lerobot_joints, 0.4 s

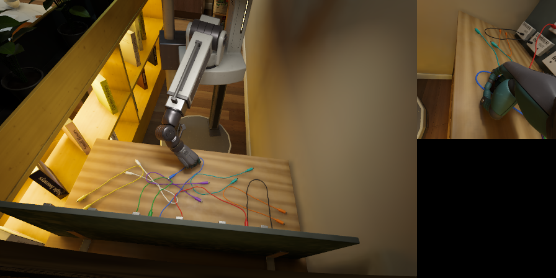R joints 26 67 30 41 -71 -83, 508 -90 -6, -15 14 -98, 70 72 0, 0, tips 17 40 102, 21 51 102, 7 33 81, -9 30 73, -17 31 64. Torso joints 705. Base. Camera 1011 -160 899, -57 15 -81, 12 99 9
{"j1.pos": 26.3, "j2.pos": 67.2, "j3.pos": 30.5, "j4.pos": 41.1, "j5.pos": -70.6, "j6.pos": -83.3, "grip.pos": 0, "thumb_x.pos": 17.1, "thumb_y.pos": 40.0, "thumb_z.pos": 102.2, "index_x.pos": 21.1, "index_y.pos": 51.3, "index_z.pos": 102.2, "middle_x.pos": 6.7, "middle_y.pos": 33.1, "middle_z.pos": 80.5, "ring_x.pos": -8.7, "ring_y.pos": 30.0, "ring_z.pos": 73.1, "little_x.pos": -16.5, "little_y.pos": 31.0, "little_z.pos": 63.6, "t1.pos": 705.0, "forward.pos": 0.0, "left.pos": 0.0, "turn_left.pos": 0.0}

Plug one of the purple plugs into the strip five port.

{"j1.pos": 21.2, "j2.pos": 66.8, "j3.pos": 26.6, "j4.pos": 41.5, "j5.pos": -70.0, "j6.pos": -83.0, "grip.pos": 0, "thumb_x.pos": 18.4, "thumb_y.pos": 45.9, "thumb_z.pos": 100.3, "index_x.pos": 20.9, "index_y.pos": 45.3, "index_z.pos": 97.9, "middle_x.pos": 6.7, "middle_y.pos": 31.4, "middle_z.pos": 74.1, "ring_x.pos": -8.6, "ring_y.pos": 28.3, "ring_z.pos": 67.1, "little_x.pos": -16.1, "little_y.pos": 30.0, "little_z.pos": 59.7, "t1.pos": 704.8, "forward.pos": -0.1, "left.pos": 0.0, "turn_left.pos": 0.0}
